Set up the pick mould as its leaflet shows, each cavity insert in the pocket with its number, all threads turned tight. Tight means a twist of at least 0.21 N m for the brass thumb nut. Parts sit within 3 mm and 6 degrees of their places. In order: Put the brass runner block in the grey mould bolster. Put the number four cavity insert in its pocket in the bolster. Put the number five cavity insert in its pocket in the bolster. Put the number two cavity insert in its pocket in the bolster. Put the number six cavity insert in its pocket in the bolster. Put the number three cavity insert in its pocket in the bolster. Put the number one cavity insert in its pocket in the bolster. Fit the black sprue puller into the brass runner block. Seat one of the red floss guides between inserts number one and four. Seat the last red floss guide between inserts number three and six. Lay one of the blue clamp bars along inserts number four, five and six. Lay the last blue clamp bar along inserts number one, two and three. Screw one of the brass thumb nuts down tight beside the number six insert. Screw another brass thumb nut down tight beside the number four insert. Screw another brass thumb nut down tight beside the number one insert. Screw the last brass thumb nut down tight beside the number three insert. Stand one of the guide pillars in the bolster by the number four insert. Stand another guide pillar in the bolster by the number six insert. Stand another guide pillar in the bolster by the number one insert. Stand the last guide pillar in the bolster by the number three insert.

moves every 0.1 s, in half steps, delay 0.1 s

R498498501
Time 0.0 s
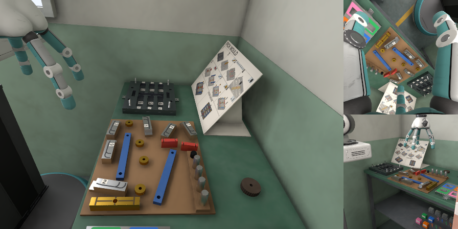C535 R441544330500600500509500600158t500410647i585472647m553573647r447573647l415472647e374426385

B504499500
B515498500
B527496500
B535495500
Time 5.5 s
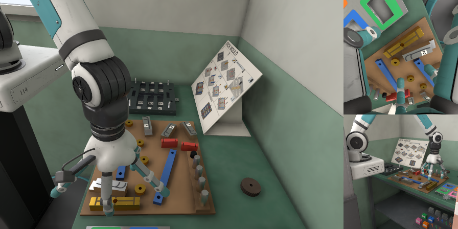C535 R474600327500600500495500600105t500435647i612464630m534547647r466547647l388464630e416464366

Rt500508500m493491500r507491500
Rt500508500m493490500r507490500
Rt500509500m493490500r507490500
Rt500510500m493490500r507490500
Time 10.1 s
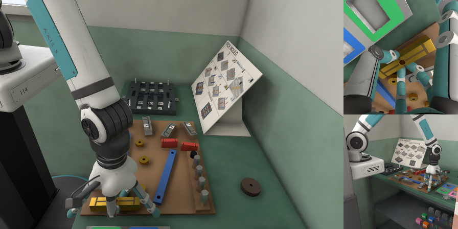C535 R474618326500600500495500600019t500483645i599468641m509515645r490515645l404468642e425472360

R500492500
R500486500
R498476501m495482490r505484491
R496460501
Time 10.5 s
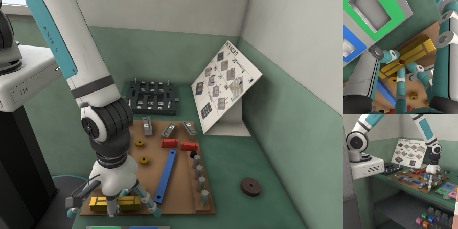C535 R474617326500600500495500600019t500482645i599468641m510514645r491514645l402468641e425472360

R498442501
R500434510
R500436524501500502500t500522486r503484492
R503450549
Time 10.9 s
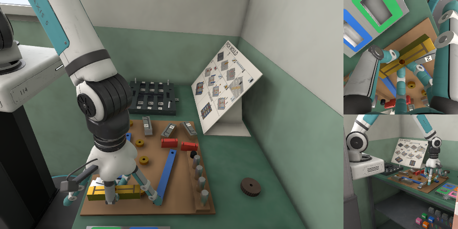C535 R474605328500600500495500600019t500482645i599468641m510514645r491514645l402468641e420466364

R505466573
R507482593
R507492607
R507496615
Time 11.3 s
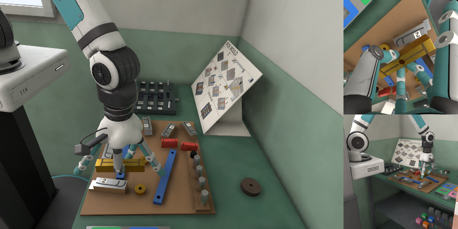C535 R475600345499600500495500600019t500482645i599468641m510514645r490514645l402468641e416461373

R507496617m496482490r503484491
R507496617
R509494616502502499500
R509494616
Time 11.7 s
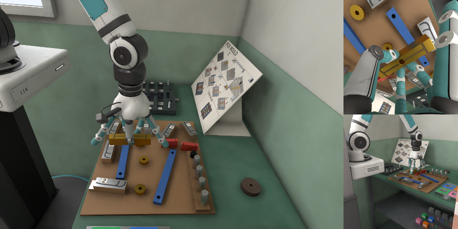C535 R477600370499600499495500600019t500482645i599468641m510514645r490514645l402468641e415458384

R509496616
R509496616t500523485m497482490r502484492
R509496616
R509494616
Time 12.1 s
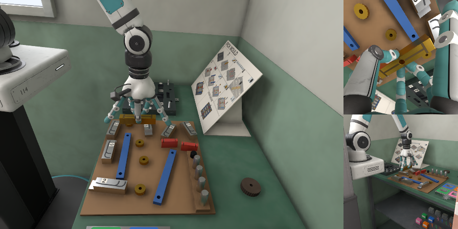C535 R479600396499600499496501600019t500482645i599468641m510514645r490514645l402468641e415458394

R507494615
R509494616
R509496616
R510496615t500523484r501484492
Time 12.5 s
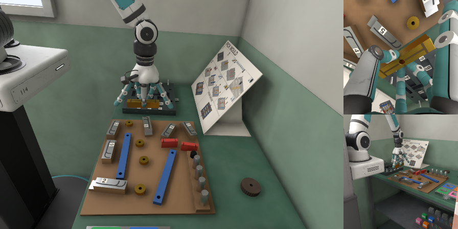C535 R481600422499600499496501600019t500482645i599468641m510514645r490514645l402468641e417459403

R510496615503502500500
R510494615
R507496615
R507504607
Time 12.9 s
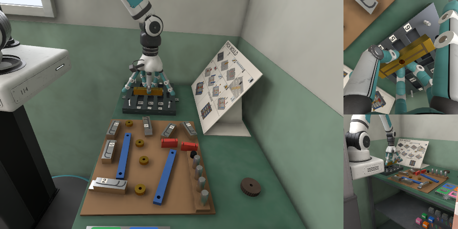C535 R483600447499600500497500600019t500482645i599468641m510514645r490514645l402468641e420463414

R506514596500500500500t500523485m498482490r500484492
R506524574
R504530551
R500524524
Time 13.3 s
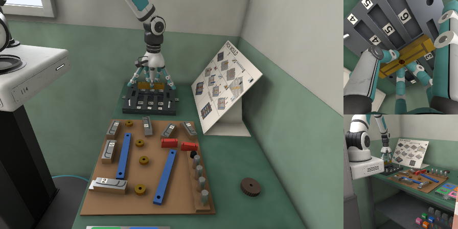C535 R485605467499600499497501600019t500482645i599468641m510514645r490514645l402468641e424470425

R499512508
R498502501
hold
Rm499482491r499484493
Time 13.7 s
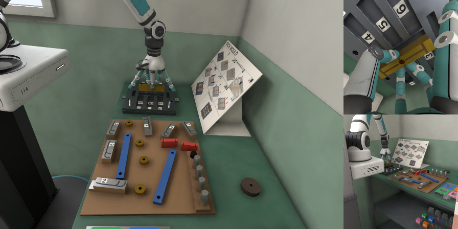C535 R485608469499600500497500600019t500482645i599468641m510514645r490514645l402468641e426473428

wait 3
R498494497
R498496494
hold
hold
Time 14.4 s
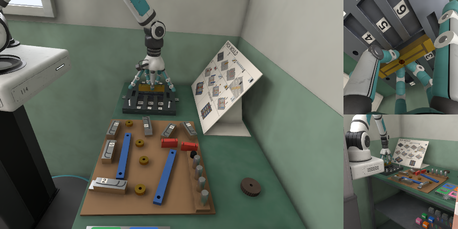C535 R485608469499600500497500600019t500482645i599468641m510514645r489514645l402468641e426473428

R497494500
Rm500481491r499484493
hold
R497496500
R497498500498500501500
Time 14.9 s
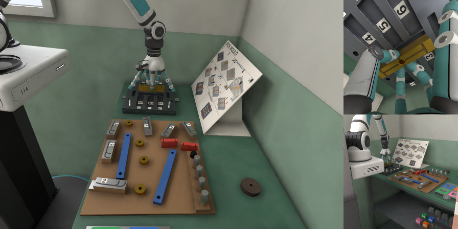C535 R485608469499600500497500600019t500482645i599468641m511514645r489514645l402468641e426473428

R496502498
R496504498498500501500
R496506498498500501500
R497504500498500501500
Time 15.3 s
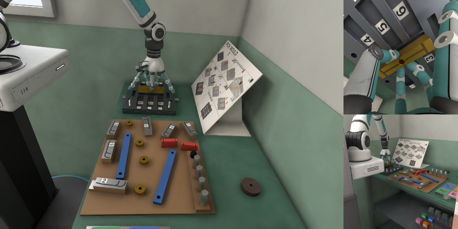C535 R485610469498600498497501600019t500482645i599468641m511514645r489514645l402468641e427474429

R497500500t500523484r498484493
R496498498
hold
hold
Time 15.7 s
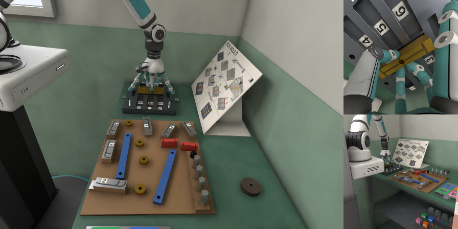C535 R484612469498600498497502600019t500482645i599468641m511514645r489514645l402468641e428475430

hold
R499494498501500502500
R499496498
R499500498m501481491r497484494
R499500498
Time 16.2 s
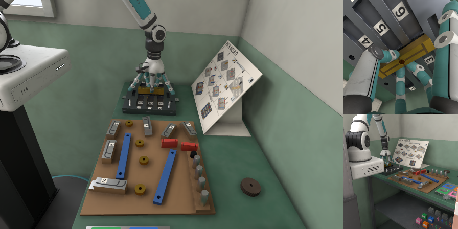C535 R484612469497600498497502600019t500482645i599468641m511514645r489514645l402468641e428475429

R499500498
R496502498
R496504498
R497502500
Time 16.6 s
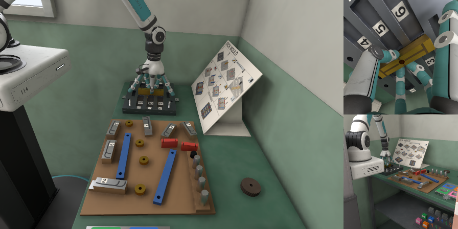C535 R484614469497600498497502600019t500482645i599468641m511514645r489514645l402468641e429476430

R499502498
R498504497
R496506498
R496504498
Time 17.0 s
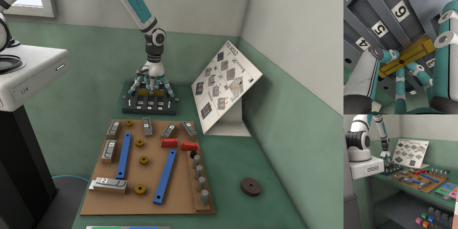C535 R484615469497600498497501600019t500482645i599468641m510514645r489514645l402468641e429477430

R496502498
hold
hold
R499494498500500500500m502481491r497486494
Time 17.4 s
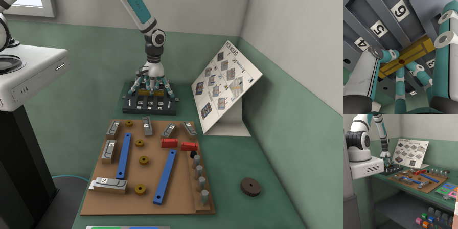C535 R484616469497600499497501600019t500481645i599468641m510513645r489513645l402468641e430477431

hold
hold
hold
R499498498t500521487i501500499m502484493r498488495
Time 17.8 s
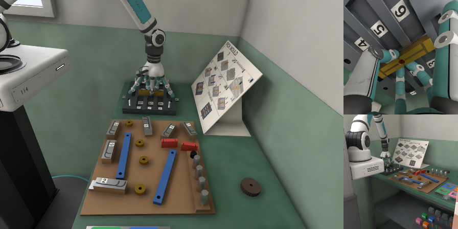C535 R484616469497600499497501600019t500481645i599468641m511513645r489513645l402468641e430477431

Rt500509495m500494497r500495498l499500500
Rt500499500i501500500m500501500r499500500
Rr499501500
Rm501501500
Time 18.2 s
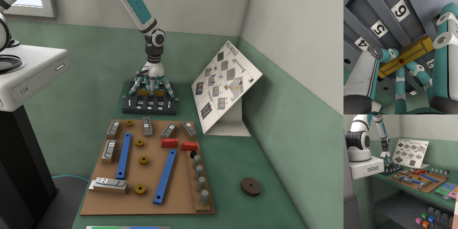C535 R485616469497600499497501600021t500479646i597469642m511514645r489514645l402468641e430477431

Rt500500499r499501500l501500501
Rt500499499i500500501m502502500r498502500
Rt500498499m503502500r497502500l501500501
Ri499500500r497502501
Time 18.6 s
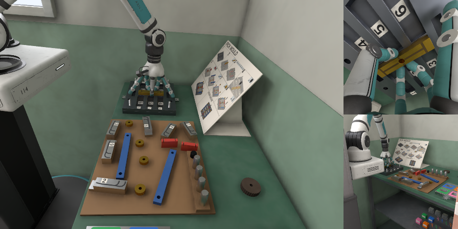C535 R485616469497600499497501600025t500478645i599468641m512516645r488516645l402468641e430477431

Rt500499500
Rt500501500i501499499r499501500l499500500
Ri503499498m499500500
Rr500501500
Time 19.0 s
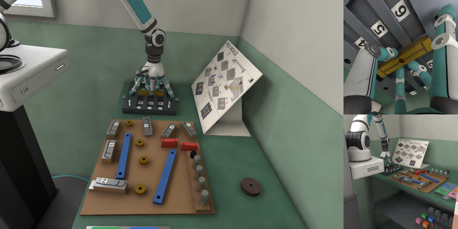C535 R485616469497600499497501600028t500477645i594469644m514517645r486517645l403468642e430477431

hold
Rl501500501
hold
R498494497l501500500
R497490495500498500500l499500500
